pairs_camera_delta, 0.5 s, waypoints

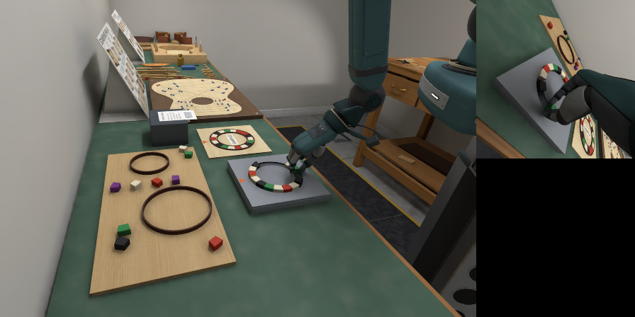R 154 26 738, -18 69 70, -93 12 -35, 6, tips 16 31 124, 16 59 126, 6 44 65. Base. Camera 429, 6 -86 -51

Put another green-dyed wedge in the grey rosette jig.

position x=+0 y=+0 z=+0 rotation rx=-0.2 ry=-0.2 rz=-0.1 grip=+6 thumb thumb_x=+0 thumb_y=-3 thumb_z=-1 index index_x=-1 index_y=+6 index_z=+0 middle middle_x=+0 middle_y=-1 middle_z=+3 | base forward=+0 left=+0 turn_left=+0.0
